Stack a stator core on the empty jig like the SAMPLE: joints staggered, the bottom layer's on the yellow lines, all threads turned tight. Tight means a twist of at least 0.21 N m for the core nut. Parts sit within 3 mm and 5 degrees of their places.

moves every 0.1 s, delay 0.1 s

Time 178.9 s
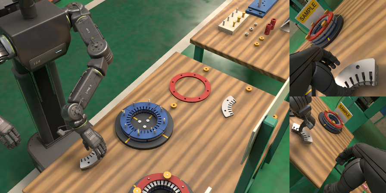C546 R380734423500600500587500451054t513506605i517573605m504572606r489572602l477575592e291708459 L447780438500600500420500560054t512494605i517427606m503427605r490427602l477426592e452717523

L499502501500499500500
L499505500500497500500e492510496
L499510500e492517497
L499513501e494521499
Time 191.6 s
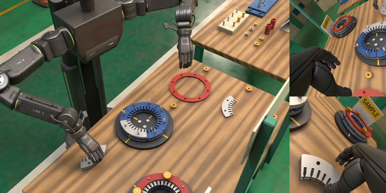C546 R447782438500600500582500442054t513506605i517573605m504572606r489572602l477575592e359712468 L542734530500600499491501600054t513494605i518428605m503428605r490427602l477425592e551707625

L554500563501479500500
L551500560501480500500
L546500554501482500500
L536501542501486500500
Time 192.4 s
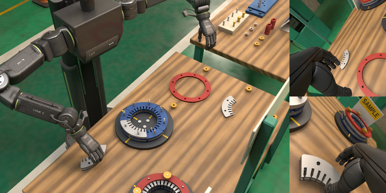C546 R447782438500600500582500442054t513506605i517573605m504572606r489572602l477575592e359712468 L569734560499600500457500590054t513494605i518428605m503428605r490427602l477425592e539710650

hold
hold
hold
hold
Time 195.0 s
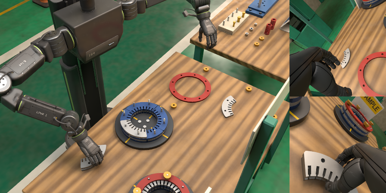C546 R447788438500600500577500437043t513511605i517567606m504566606r489565602l477568592e361713466 L570734561500600500456500590054t513494605i518428605m503428605r490427602l477425592e539710651

Rt500505500i500498500m500498499r500496500l500494500
Rt501516497i500494499m500495498r500498500
Rt502526494i500488498m500492498r501497499
Rt502528493i500487497m500492498r501496499
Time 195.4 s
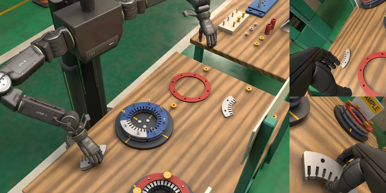C546 R447788438500600500577500437040t513512605i517565606m504565605r489563602l477562592e361713466 L570734561500600500456500590054t513494605i518428605m503428605r490427602l477425592e539710651

R499496501t502528493i500485497m500490498l500499500
R499489501l500498500
R502477502
R505463504t500528492
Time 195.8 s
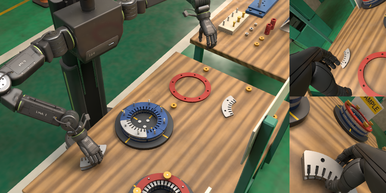C546 R447787438500600500577500437039t514513605i518565605m503564606r490562602l477561592e361713467 L570734560500600500456500590054t513494605i518428605m503428605r490427602l477425592e539710651

R514452508
R527446515500499500500
R543450522
R557462529500498500500
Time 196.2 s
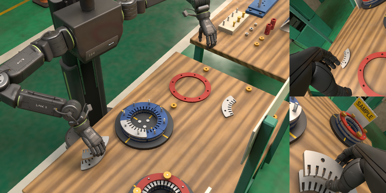C546 R453772441500600500578499437039t514513605i518565605m503564606r490562602l477560592e361711467 L570734561500600500456500590054t513494605i518428605m503428605r490427602l477425592e539710651

R565476533
R570487536500498500500
R570494537500498500500e577485482
R570497537e580487488
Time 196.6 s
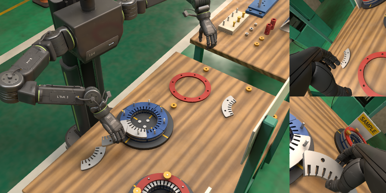C546 R473765451500600500579500438039t514513605i518565605m503564606r490562602l477560592e378705459 L570734561500600500456500590054t513494605i518428605m503428605r490427602l477425592e539710651

R570498537500498499500e582490495
R571498537500498499500e580493501
R568499535500498499500e577496507
R564500533500498499500
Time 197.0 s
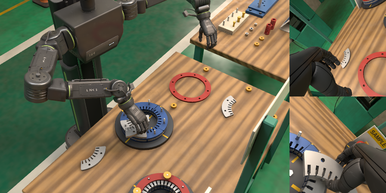C546 R497765462499600500580500440039t514513605i518565605m503564606r490562602l477560592e403702456 L570734561500600500456500590054t513494605i518428605m503428605r490427602l477425592e539710651

R552503527
R538508521
R523509512
Rt499528492
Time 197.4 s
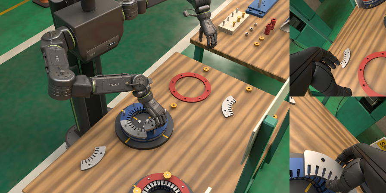C546 R514767471499600500581501441039t514513605i518565605m503564606r490562602l477560592e424702460 L571735561500600500456500590054t513494605i518428605m503428605r490427602l477425592e539710651

R503502501
hold
hold
hold
hold
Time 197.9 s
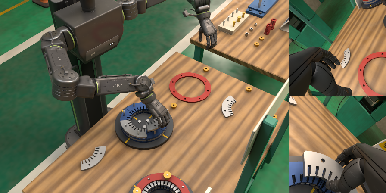C546 R516768471500600500581500441039t513513605i518565605m503565606r490563602l477560592e427704461 L570734561500600500456500590054t513494605i518428605m503428605r490427602l477425592e539710651

hold
R497498499
hold
hold
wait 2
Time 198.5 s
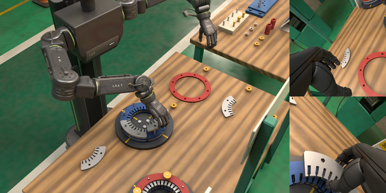C546 R515768471500600500581500441039t513513605i518565605m503565606r490563602l477560592e427704460 L570734561500600500456500590054t513494605i518428605m503428605r490427602l477425592e539710651

R498499500
R498501499
R497504499
R498505499
R498506500
R498505500
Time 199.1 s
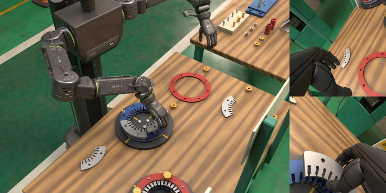C546 R515770471500600500581500441039t513513605i518565605m503565606r490563602l477560592e427705460 L570734561500600500456500590054t513494605i518428605m503428605r490427602l477425592e539710651

R498505500
R498505500
R499506500
R499506500
